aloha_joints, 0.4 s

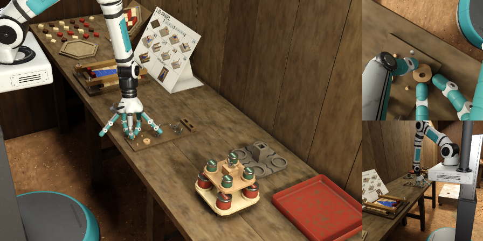R joints 19 46 122 -64 22 -23, 418 -212 828, -9 -32 -94, 39 86 -33, 30, tips 0 -24 147, 113 -37 129, 14 19 147, -14 18 146, -113 -36 129. Torso joints 772. Base. Camera -96 -1494 1827, 41 72 -56, 88 -47 5
[0.335, 0.810, 2.133, -1.120, 0.380, -0.399, 0.19, 0.000, -0.024, 0.147, 0.113, -0.037, 0.129, 0.014, 0.019, 0.147, -0.014, 0.018, 0.146, -0.113, -0.036, 0.129, 0.772, 0.000, 0.000, 0.000]

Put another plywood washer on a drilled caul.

[0.335, 0.813, 2.131, -1.119, 0.382, -0.402, 0.06, 0.000, -0.019, 0.147, 0.113, -0.036, 0.129, 0.012, 0.016, 0.146, -0.010, 0.014, 0.146, -0.112, -0.036, 0.130, 0.772, 0.000, 0.000, 0.000]
